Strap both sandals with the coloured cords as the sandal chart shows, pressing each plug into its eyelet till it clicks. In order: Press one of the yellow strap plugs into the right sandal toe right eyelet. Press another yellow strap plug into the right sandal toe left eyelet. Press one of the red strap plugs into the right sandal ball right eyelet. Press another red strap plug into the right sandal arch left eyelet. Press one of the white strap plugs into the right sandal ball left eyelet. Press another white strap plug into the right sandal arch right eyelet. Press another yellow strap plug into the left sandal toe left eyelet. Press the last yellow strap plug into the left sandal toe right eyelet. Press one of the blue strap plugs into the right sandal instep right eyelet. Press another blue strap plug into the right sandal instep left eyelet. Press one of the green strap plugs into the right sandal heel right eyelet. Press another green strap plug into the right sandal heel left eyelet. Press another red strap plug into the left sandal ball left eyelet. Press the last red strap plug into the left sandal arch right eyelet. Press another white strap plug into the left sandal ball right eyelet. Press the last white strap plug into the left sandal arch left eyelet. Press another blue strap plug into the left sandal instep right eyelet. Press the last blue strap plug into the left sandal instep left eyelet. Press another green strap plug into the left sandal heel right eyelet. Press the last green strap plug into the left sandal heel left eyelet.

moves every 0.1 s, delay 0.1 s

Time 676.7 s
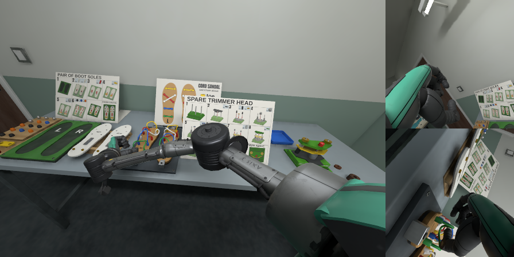C534 R439599361549536579413509549015t517526607i517568608m507543574r490540566l479539559e518552312 L403468299468566568528575441015t517474606i517432608m507457574r490460566l479461559e384510200 E473528

R511462504494499505500
R519457506490499508500
R524456509488499510500e542478518
R525459509487498511500e541480514
R524463509487498510500
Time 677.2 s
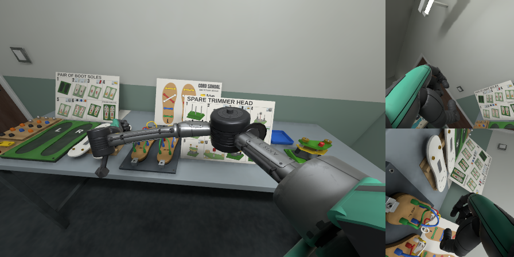C534 R445581363543550575412506547015t517526607i517568608m507543574r490540566l479539559e530542319 L403468298468566568528575441015t517474606i517432608m507457574r490460566l479461559e384510200 E473528

R522467508488499509500
R518475506490499508500
R513481505492499506500
R507489503
hold
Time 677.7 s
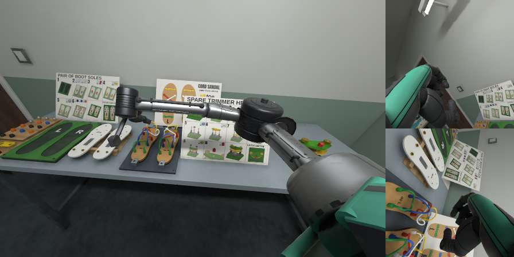C534 R455567366531569565410500543015t517526607i517568608m507543574r490540566l479539559e547538323 L403468299468566568528575441015t517474606i517432608m507457574r490460566l479461559e384511200 E473528

hold
hold
R507488498500501504500
R514475496500502508500
R521462494500504512500
